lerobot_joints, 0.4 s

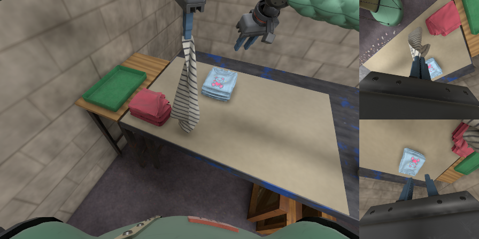R joints 97 59 -85 123 80 -81 51, 715 -236 1226, 39 11 -91, -25 97 1, 30. L joints 105 28 -85 111 106 -97 11, 643 -26 1302, 0 1 -100, 96 29 0, 2. Torso joints 769. Base. Head 0 52. Camera 140 -3 1521, 61 0 -79, 0 -100 0
{"right_j1.pos": 96.8, "right_j2.pos": 59.2, "right_j3.pos": -85.4, "right_j4.pos": 123.3, "right_j5.pos": 80.1, "right_j6.pos": -80.7, "right_j7.pos": 51.0, "right_grip.pos": 27, "left_j1.pos": 104.8, "left_j2.pos": 28.1, "left_j3.pos": -84.6, "left_j4.pos": 111.1, "left_j5.pos": 106.2, "left_j6.pos": -96.8, "left_j7.pos": 11.4, "left_grip.pos": 2, "t1.pos": 768.8, "forward.pos": 0.0, "left.pos": 0.0, "turn_left.pos": 0.0, "pan.pos": 0.0, "tilt.pos": 51.5}

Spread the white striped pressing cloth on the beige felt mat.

{"right_j1.pos": 92.3, "right_j2.pos": 68.5, "right_j3.pos": -84.2, "right_j4.pos": 128.1, "right_j5.pos": 77.4, "right_j6.pos": -64.5, "right_j7.pos": 38.2, "right_grip.pos": 27, "left_j1.pos": 103.8, "left_j2.pos": 27.4, "left_j3.pos": -83.6, "left_j4.pos": 110.1, "left_j5.pos": 105.2, "left_j6.pos": -97.3, "left_j7.pos": 1.2, "left_grip.pos": 0, "t1.pos": 770.7, "forward.pos": 0.1, "left.pos": 0.0, "turn_left.pos": 0.0, "pan.pos": -0.1, "tilt.pos": 51.5}
